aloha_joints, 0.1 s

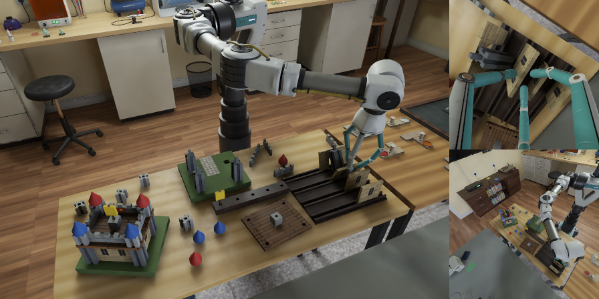R joints 96 10 -95 53 -84 90 -128, 642 26 83, -8 1 -100, 98 -17 -8, 26, tips 0 -20 199, 17 10 199, -17 10 199. Torso joints 276. Base. Camera 1082 -665 720, -69 38 -61, 51 86 -4
[1.673, 0.183, -1.650, 0.926, -1.459, 1.566, -2.229, 0.15, 0.000, -0.020, 0.199, 0.017, 0.010, 0.199, -0.017, 0.010, 0.199, 0.276, 0.000, 0.000, 0.000]

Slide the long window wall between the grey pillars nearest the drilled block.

[1.656, 0.183, -1.655, 0.928, -1.468, 1.549, -2.227, 0.09, 0.000, -0.018, 0.198, 0.013, 0.008, 0.198, -0.013, 0.008, 0.198, 0.276, 0.000, 0.000, 0.000]
